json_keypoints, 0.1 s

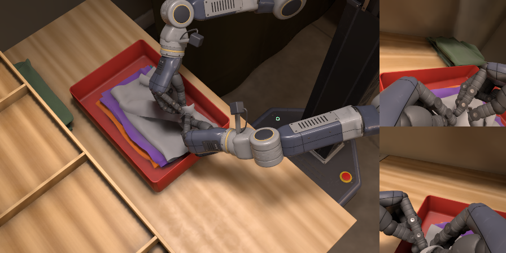R 432 -183 145, -3 53 -85, 100 -3 -5, 0, tips 15 39 126, 25 51 126, 7 52 127, -10 43 56, -22 42 51. L 434 -144 135, -31 -81 -50, -95 31 9, 0, tips 15 -52 123, 26 -46 124, 4 -42 123, -10 -42 57, -22 -41 52. Base. Camera 759 272 1079, -29 -37 -88, -74 67 -4
{"right": {"points": [435.5, -246.4, 246.3, 422.3, -182.2, 145.2, 442.3, -182.8, 144.2], "thumb": [15.5, 38.9, 125.9], "index": [24.9, 50.7, 125.9], "middle": [6.9, 52.5, 126.5], "ring": [-10.1, 43.1, 55.8], "little": [-21.8, 41.7, 51.1]}, "left": {"points": [471.0, -47.0, 195.2, 424.7, -141.1, 136.1, 443.7, -147.2, 134.3], "thumb": [14.9, -52.4, 122.7], "index": [25.7, -46.2, 124.3], "middle": [3.7, -42.3, 122.8], "ring": [-9.8, -42.3, 56.5], "little": [-21.9, -41.2, 51.6]}, "base": [0.0, 0.0, 0.000]}

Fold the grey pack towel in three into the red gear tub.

{"right": {"points": [435.8, -246.2, 246.2, 422.6, -182.1, 145.2, 442.6, -182.7, 144.1], "thumb": [21.3, 86.7, 97.1], "index": [16.0, 26.6, 114.1], "middle": [3.6, 29.6, 111.6]}, "left": {"points": [470.8, -47.1, 195.2, 424.6, -141.3, 136.0, 443.5, -147.4, 134.3], "thumb": [17.0, -67.4, 115.9], "index": [20.3, -37.1, 120.4], "middle": [5.4, -38.0, 120.0], "ring": [-9.8, -42.5, 56.2], "little": [-21.8, -42.2, 50.7]}}
